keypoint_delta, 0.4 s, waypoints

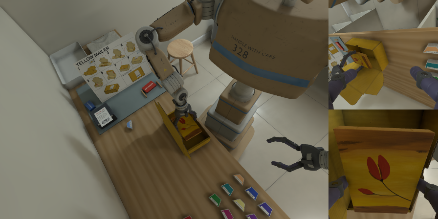R 22 842 358, 12 97 -23, 87 0 49, 96, tips 0 -58 146, 0 55 147. L 362 719 165, -62 70 35, 19 57 -80, 80, tips 0 49 147, 0 -48 147. Base. Camera 950, -10 88 47, 99 11 0

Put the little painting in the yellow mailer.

R496552497513500509487499494t500516500i500475499 L500500500500502497499497504t500500500i500500500
